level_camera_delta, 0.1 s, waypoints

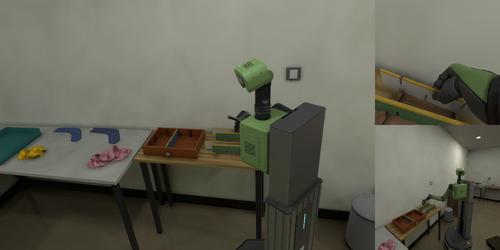R 212 1001 1695, -28 94 20, 37 -9 93, 0, tips 15 40 124, 24 55 125, 6 55 125, -10 38 62. Base. Camera 1068, -6 48 88, 99 12 0

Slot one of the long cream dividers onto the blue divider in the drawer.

R500430500504500495500t502521492i498491497m499491496r500500500
